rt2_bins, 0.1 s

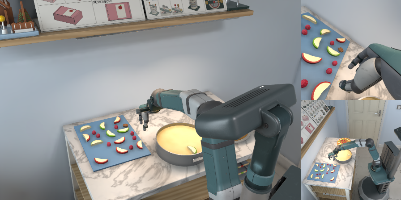R 616 -188 99, 6 8 -99, 88 -47 2, 22, tips 15 21 124, 15 73 125, 7 44 74. Base. Camera -200 635 894, 59 -63 -50, -72 -69 1

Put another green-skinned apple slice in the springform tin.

0 148 134 126 116 130 147 196 128 128 128 128 128 128 128 128 128 128 128 128
